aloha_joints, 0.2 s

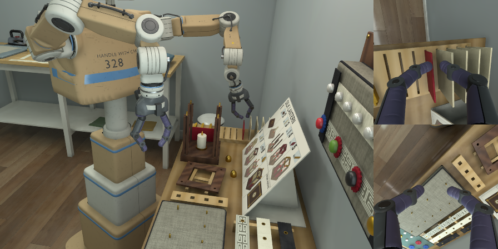R joints 120 13 -131 72 -67 38 73, 481 -237 251, -1 0 -100, 29 96 0, 36, tips 0 -26 146, 0 26 146. L joints 102 43 -129 103 -70 -18 1, 403 432 99, 17 35 -92, 83 45 33, 10, tips 0 14 146, 0 -13 146. Torso joints 600. Base. Camera 1013 -746 668, -57 70 -43, 77 64 3
[1.778, 0.744, -2.254, 1.805, -1.227, -0.320, 0.014, 0.08, 0.000, 0.014, 0.146, 0.000, -0.013, 0.146, 2.096, 0.228, -2.290, 1.261, -1.161, 0.656, 1.274, 0.28, 0.000, -0.026, 0.146, 0.000, 0.026, 0.146, 0.600, 0.000, 0.000, 0.000]

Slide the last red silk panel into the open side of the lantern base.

[1.749, 0.725, -2.254, 1.787, -1.218, -0.345, 0.050, 0.08, 0.000, 0.014, 0.146, 0.000, -0.013, 0.146, 2.097, 0.229, -2.290, 1.262, -1.162, 0.657, 1.274, 0.28, 0.000, -0.027, 0.146, 0.000, 0.026, 0.146, 0.600, 0.000, 0.000, 0.000]
